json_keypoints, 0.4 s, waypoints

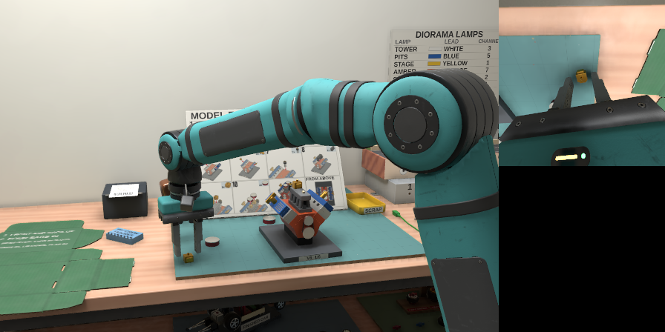R 513 576 39, 0 0 -100, -53 85 0, 35. Camera -433 289 473, 96 15 -24, 15 -99 -1
{"arm": {"points": [512.7, 576.2, 159.1, 527.5, 552.9, 39.2, 498.5, 599.3, 39.1]}}

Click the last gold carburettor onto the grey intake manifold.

{"arm": {"points": [512.4, 576.2, 143.5, 527.2, 553.0, 23.5, 498.2, 599.4, 23.4]}}
